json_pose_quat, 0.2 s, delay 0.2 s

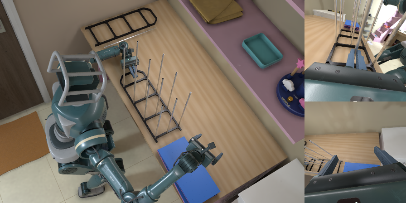R 512 -413 446, 74 36 -57, 44 -90 0, 110. L 400 258 70, 6 -98 -16, -100 -6 -1, 7. Base. Camera 8 -785 1728, 23 44 -87, 94 -32 8
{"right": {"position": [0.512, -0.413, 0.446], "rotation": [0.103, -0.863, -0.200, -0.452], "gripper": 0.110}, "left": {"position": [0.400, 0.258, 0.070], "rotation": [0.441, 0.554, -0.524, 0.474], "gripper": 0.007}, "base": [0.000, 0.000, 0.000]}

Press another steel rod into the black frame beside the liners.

{"right": {"position": [0.513, -0.413, 0.446]}, "left": {"position": [0.400, 0.257, 0.054], "rotation": [0.439, 0.557, -0.526, 0.470], "gripper": 0.000}}
